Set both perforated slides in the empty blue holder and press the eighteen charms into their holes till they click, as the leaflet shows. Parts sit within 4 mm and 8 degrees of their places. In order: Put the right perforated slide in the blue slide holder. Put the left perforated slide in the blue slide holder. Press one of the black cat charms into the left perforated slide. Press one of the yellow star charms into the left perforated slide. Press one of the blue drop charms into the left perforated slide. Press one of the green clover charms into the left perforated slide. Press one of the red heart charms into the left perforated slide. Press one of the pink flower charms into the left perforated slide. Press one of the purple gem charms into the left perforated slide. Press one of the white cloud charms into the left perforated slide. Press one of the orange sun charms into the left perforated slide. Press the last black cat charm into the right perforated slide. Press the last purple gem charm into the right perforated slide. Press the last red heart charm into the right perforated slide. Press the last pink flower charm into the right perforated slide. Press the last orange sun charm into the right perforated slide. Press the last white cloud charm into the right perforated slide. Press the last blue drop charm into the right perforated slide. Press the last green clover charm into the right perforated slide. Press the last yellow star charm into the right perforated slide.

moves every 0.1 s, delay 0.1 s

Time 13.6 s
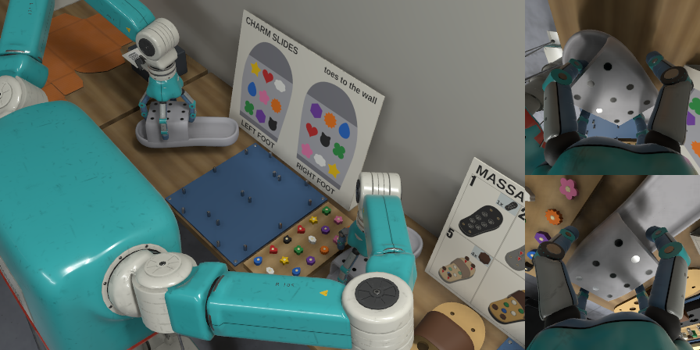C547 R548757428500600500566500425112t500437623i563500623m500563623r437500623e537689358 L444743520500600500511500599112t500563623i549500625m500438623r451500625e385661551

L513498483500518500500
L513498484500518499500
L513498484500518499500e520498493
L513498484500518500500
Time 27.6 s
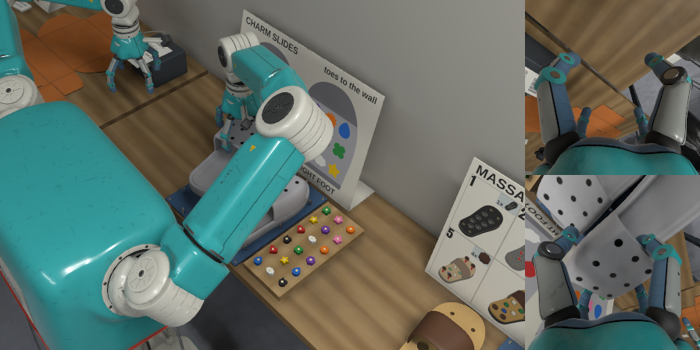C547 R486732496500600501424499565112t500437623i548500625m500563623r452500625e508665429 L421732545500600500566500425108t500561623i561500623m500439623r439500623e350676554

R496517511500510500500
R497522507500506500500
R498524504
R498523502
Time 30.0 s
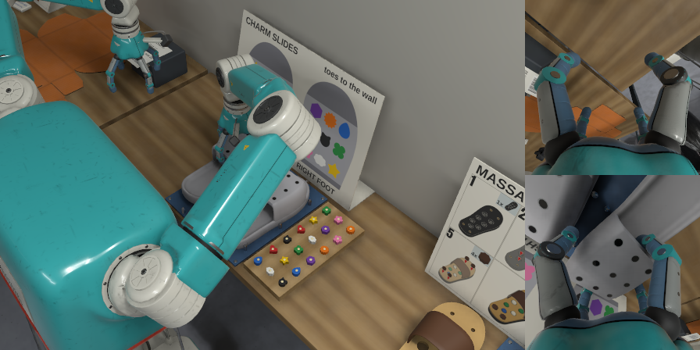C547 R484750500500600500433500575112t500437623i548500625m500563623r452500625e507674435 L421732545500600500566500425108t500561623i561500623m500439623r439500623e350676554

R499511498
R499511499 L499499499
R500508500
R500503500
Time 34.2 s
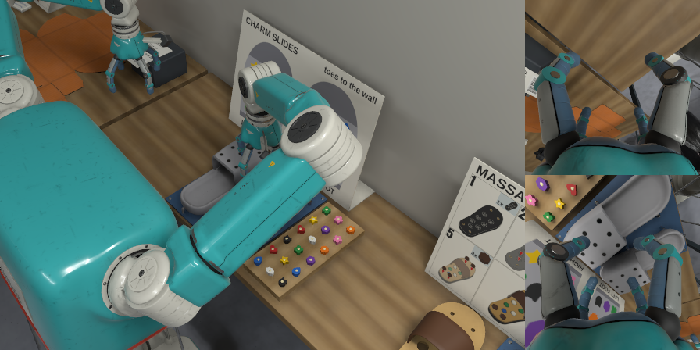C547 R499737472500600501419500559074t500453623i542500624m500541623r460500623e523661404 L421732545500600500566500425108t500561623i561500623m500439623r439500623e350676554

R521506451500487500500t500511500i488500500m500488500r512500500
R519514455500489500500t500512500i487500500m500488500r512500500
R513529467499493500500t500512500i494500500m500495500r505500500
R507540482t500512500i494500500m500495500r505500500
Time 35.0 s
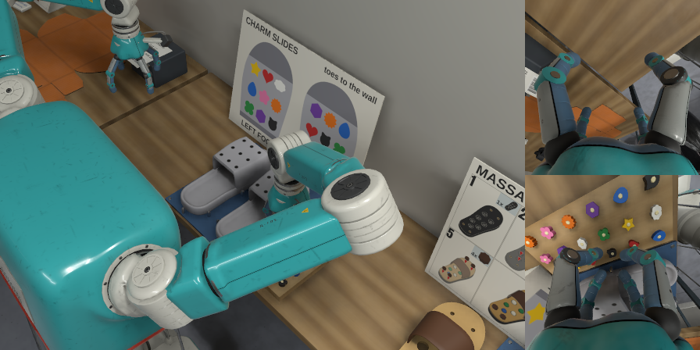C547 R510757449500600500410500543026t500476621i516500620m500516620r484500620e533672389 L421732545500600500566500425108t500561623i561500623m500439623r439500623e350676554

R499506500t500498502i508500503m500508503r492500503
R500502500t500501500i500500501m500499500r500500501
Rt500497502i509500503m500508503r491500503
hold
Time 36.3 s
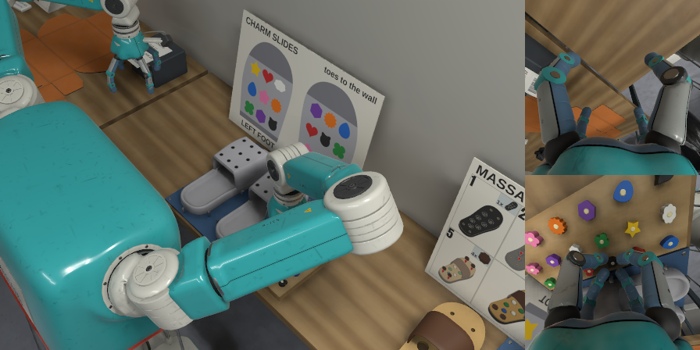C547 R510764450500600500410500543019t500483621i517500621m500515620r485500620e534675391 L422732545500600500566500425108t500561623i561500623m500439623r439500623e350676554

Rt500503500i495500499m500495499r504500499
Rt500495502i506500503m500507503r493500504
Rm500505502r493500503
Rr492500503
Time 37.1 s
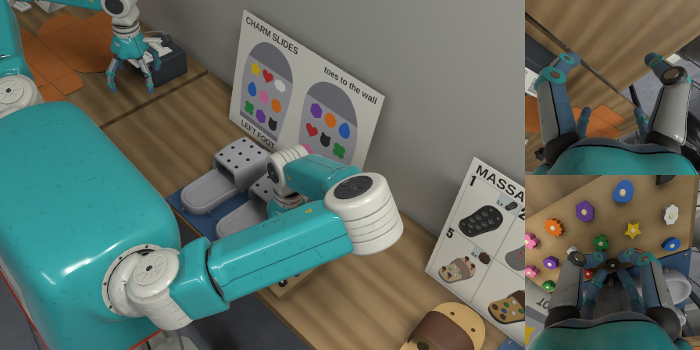C547 R510764450500600500410500543021t500482623i517500624m500517624r482500624e534675391 L422732545500600500566500425108t500561623i561500623m500439623r439500623e350676554

Rt500505500i494500500m500494500r506500500
Rt500505500i494500500m500494500r506500500
Rt500505500i494500500m500494500r502500500
Rt500501499i496500498m500497498r504500498
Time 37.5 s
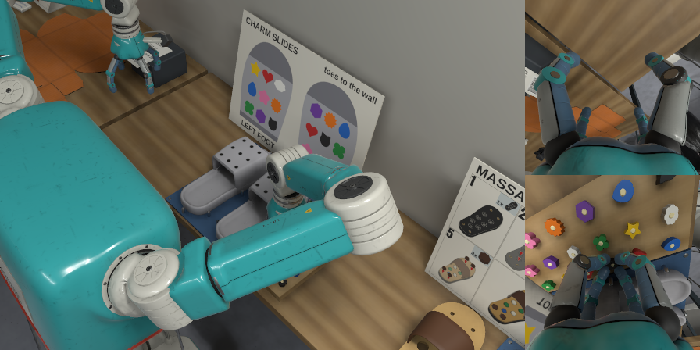C547 R510764450500600500410500543012t500487624i513500625m500513625r485500625e534675391 L422732545500600500566500425108t500561623i561500623m500439623r439500623e350676554

Rt500505497i491500495m500492495r510500495
R500498500t500506496i489500494m500490494r512500494
R500493500t500505497i491500495m500492496r510500495e498493499
R499486500t500504498i492500496
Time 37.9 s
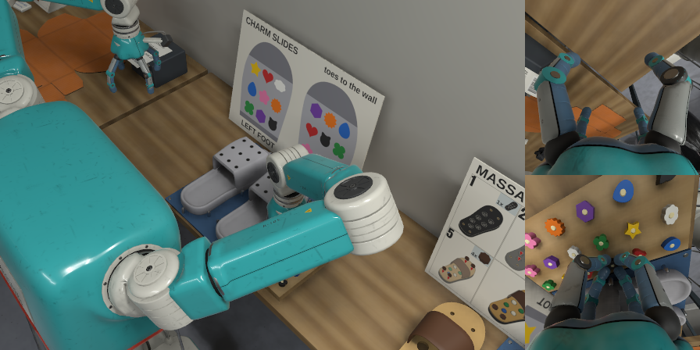C547 R510763450500600500410500543011t500488623i512500624m500512623r486500624e534674391 L422732545500600500566500425108t500561623i561500623m500439623r439500623e350676554

R499475499500501500500
R499465501
R494460508500502500500
R487461518500503500500
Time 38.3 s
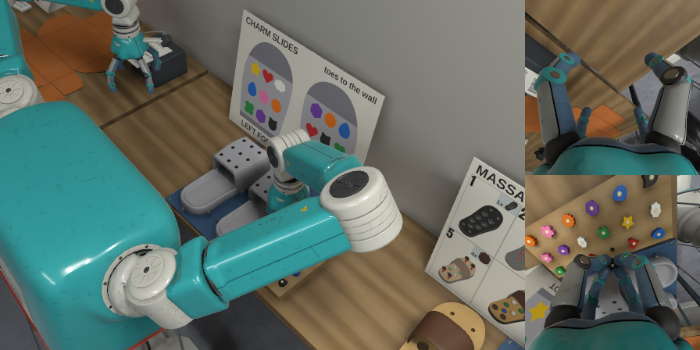C547 R509750451500600500411500545011t500487623i512500624m500512623r486500624e531667389 L422732545500600500566500425108t500561623i561500623m500439623r439500623e350676554

R480473530t500505498i491500496m500491496
R475489537500502500500i491500495r510500495
R472497541500503500500
R471498542i490500495
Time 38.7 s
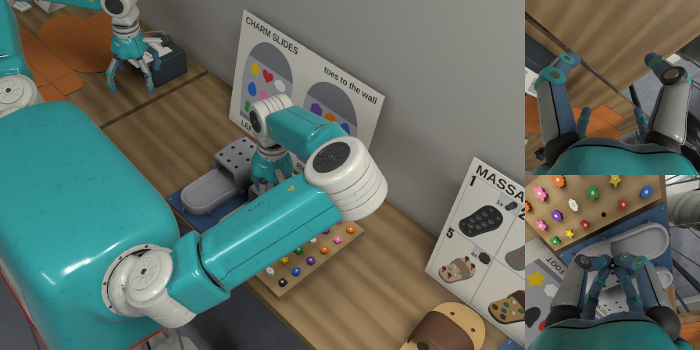C547 R499743466500600500412500548011t500488623i512500623m500512623r486500624e526665404 L422732545500600500566500425108t500561623i561500623m500439623r439500623e350676554

R471498542501502500500m500491495r511500495
R472499541501503500500t500505497m500490495
R475499537
R478500532500502500500
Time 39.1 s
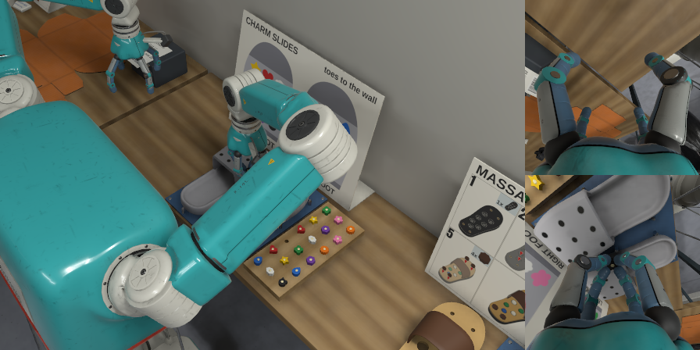C547 R488743482500600500414500551011t500488623i512500623m500512623r486500624e519666418 L422732545500600500566500425108t500561623i561500623m500439623r439500623e350676554

R485503521
R493506509i489500495
R498505502t500506497r512500494
Ri489500494
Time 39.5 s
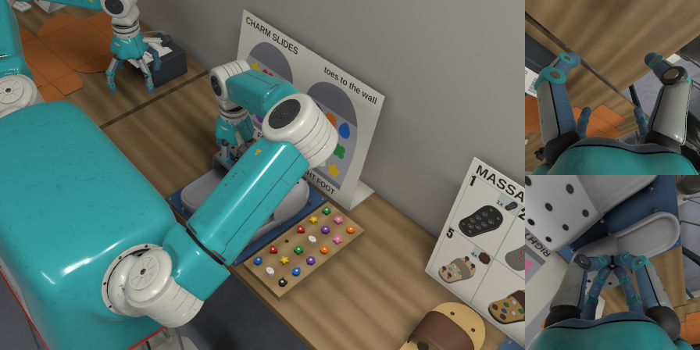C547 R482745489500600500415500552011t500488623i512500623m500512623r486500624e513669428 L422732545500600500566500425108t500561623i561500623m500439623r439500623e350676554

R499499500m500489494
hold
hold
R500501500
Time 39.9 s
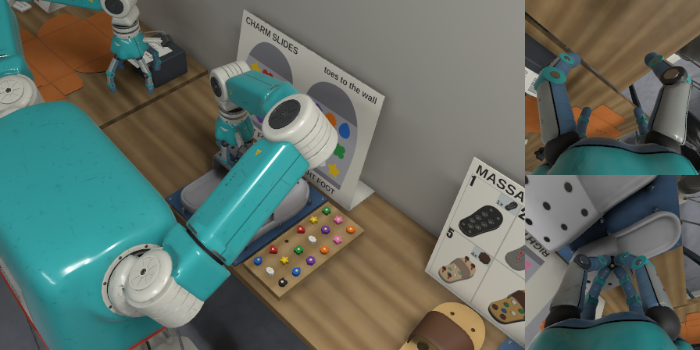C547 R482745489500600500415500552010t500488623i512500623m500512623r486500624e512669428 L422732545500600500566500425108t500561623i561500623m500439623r439500623e350676554

R499503501
R499505500
R500506499
R500504499
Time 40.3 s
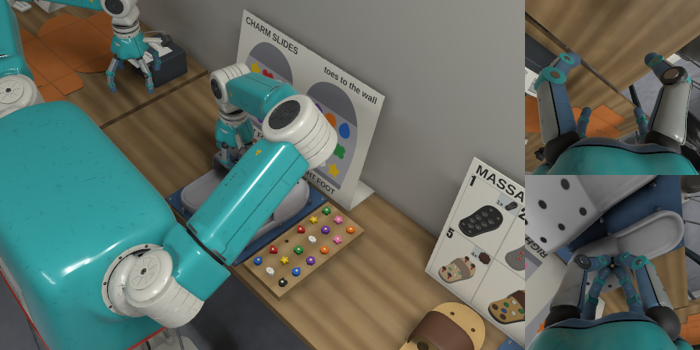C547 R482748490500600500415500552010t500488623i512500623m500512623r486500624e513670428 L422732545500600500566500425108t500561623i561500623m500439623r439500623e350676554

hold
hold
R499503500t500508496i486500493m500487493r515500492
R499508500t500514492i478500486m500478486r523500485
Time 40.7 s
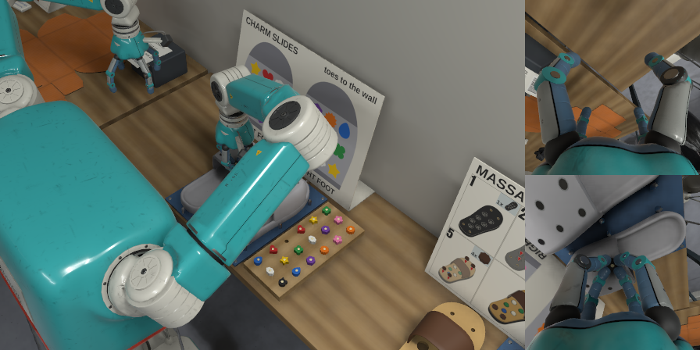C547 R482749490500600500415500552010t500488623i512500623m500512623r487500623e513671429 L422732545500600500566500425108t500561623i561500623m500439623r439500623e350676554

R499512499t500518489i472500480m500473481r529500480
R499515499t500518489
R500514499t500518489m500473481
R500511499
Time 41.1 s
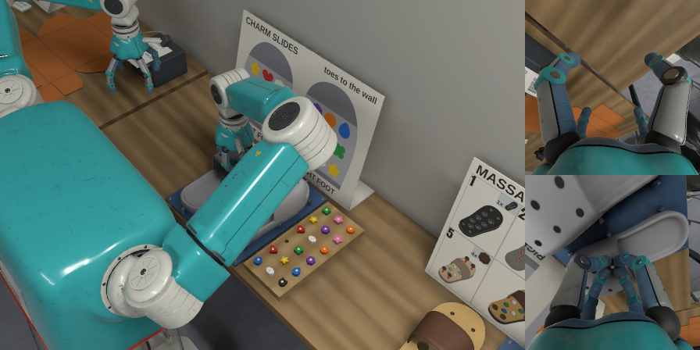C547 R482750490500600501415499552008t500489622i511500622m500511622r488500622e513671429 L421732544500600500566500425108t500561623i561500623m500439623r439500623e350676554

R499504499
R499497499
R500497499
hold
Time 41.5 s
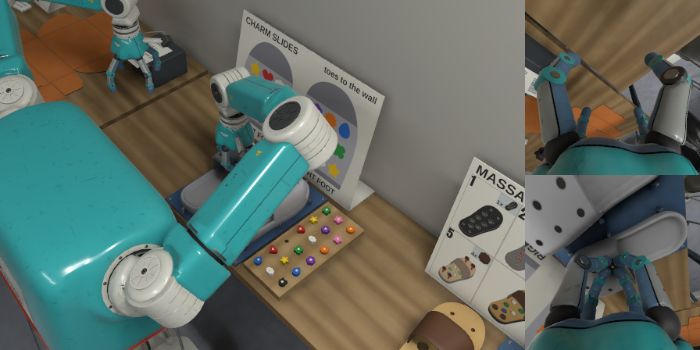C547 R482749490500600500415500552009t500489622i511500622m500511622r487500623e513671429 L422732545500600500566500425108t500561623i561500623m500439623r439500623e350676554

hold
R499498500
hold
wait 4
Rt500509495i485500492m500485492r516500492
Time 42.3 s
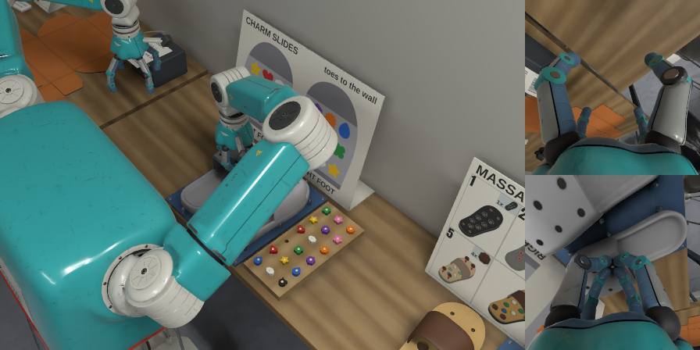C547 R482749490500600500415500552009t500489622i511500623m500511623r487500623e513671429 L422732545500600500566500425108t500561623i561500623m500439623r439500623e350676554

Rt500499500i499500500m500499500r501500500
Rt500499500i501500500m500501500r499500500
R499499500t500498500i502500500m500502500r498500500
Rt500497499i503500499m500503499r497500499
Rt500495499i506500499m500506499r495500499
Rt500494501m500506500r494500500
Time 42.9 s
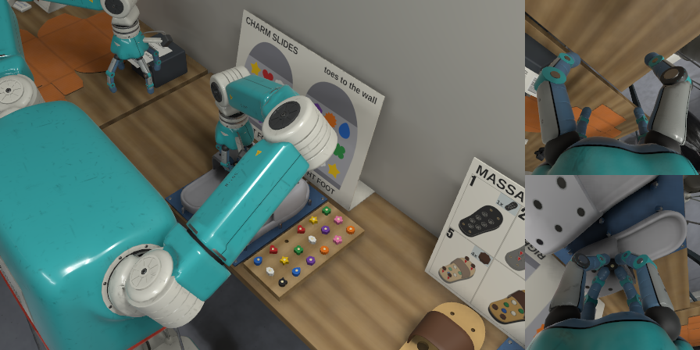C547 R482749490500600500415500552016t500485622i515500623m500514623r484500623e512671429 L422732545500600500566500425108t500561623i561500623m500439623r439500623e350676554

Rt500496501i504500500r496500500
R500496500i502500501
R500490500
R506486496500498500500
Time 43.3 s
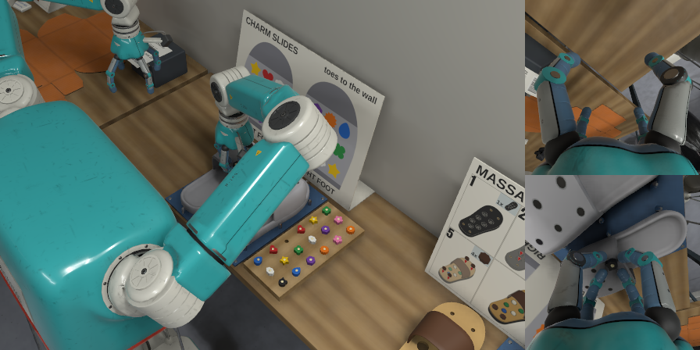C547 R482748490500600500415500552025t500480623i519500623m500519623r480500623e512670428 L422732545500600500566500425108t500561623i561500623m500439623r439500623e350676554

R516485488500495500500
R526488481500491500500
R535494476500488500500e520495470
R539498474500486500500e522500467
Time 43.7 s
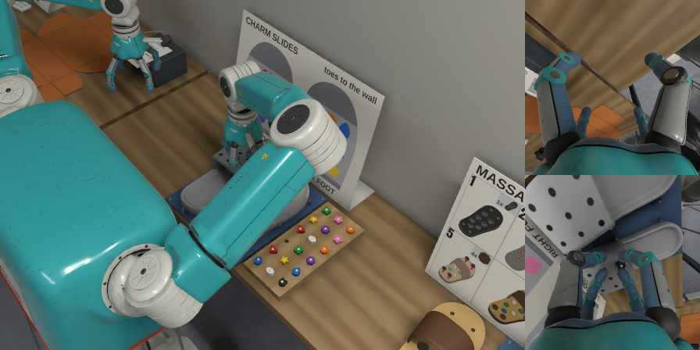C547 R491743485500600500410500543026t500480623i520500623m500519623r480500623e519668419 L422732545500600500566500425108t500561623i561500623m500439623r439500623e350676554

R540499473500485500500e522504466
R541499472500485500500
R541499473500485500500
R539504473500486500500
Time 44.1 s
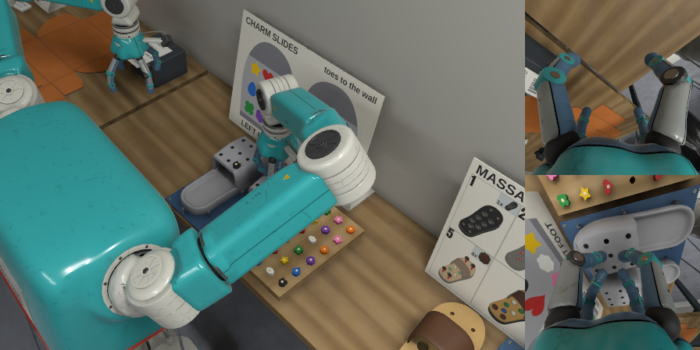C547 R509743473499600500403499522026t500480623i520500623m500519623r480500623e528670404 L422732545500600500566500425108t500561623i561500623m500439623r439500623e350676554

R537512475500487499500
R529523480500490499500
R517533488
R507535494
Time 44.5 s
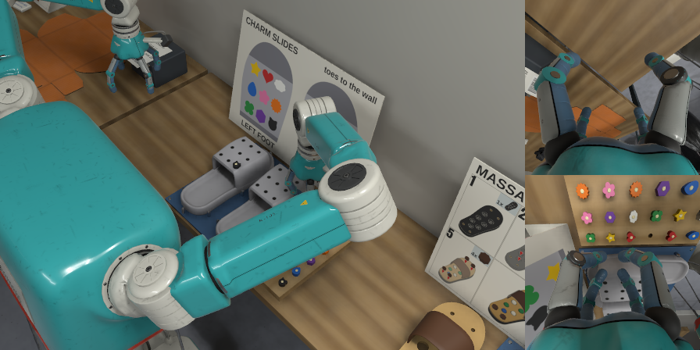C547 R524751464500600500400500506026t500480623i520500623m500519623r480500623e534677395 L422732545500600500566500425108t500561623i561500623m500439623r439500623e350676554

R502528497
R500519499
R499512500500500500500
R499507500
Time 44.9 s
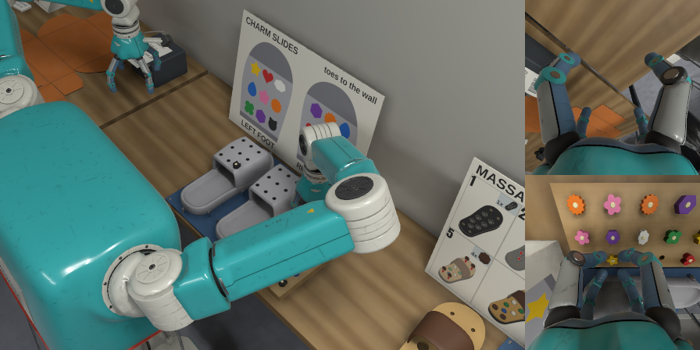C547 R525762463500600500400500506026t500480623i520500623m500519623r480500623e535682397 L422732545500600500566500425108t500561623i561500623m500439623r439500623e350676554

R499503500
hold
hold
hold
hold
